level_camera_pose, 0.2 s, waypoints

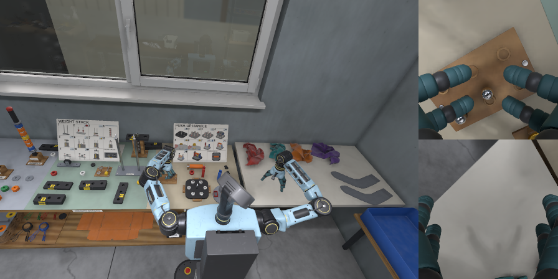R 508 1029 873, 0 100 -1, -81 1 59, 112, tips 19 -66 131, 19 66 131, -19 66 131, -19 -66 131. L -191 1208 1004, -11 97 -22, -90 0 44, 27, tips 19 21 109, 19 -23 109, -19 -22 109, -19 22 109. Base. Camera 1236, 7 64 77, 99 -10 0
R627757468500600499419501559112t500500500i500500500m500500500r500500500 L452802501489597478410500544027t500500500i500500500m500500500r500500500 B500500500

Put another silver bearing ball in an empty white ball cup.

L452807501489597478410500544018t500495500i500505500m500505500r500495500
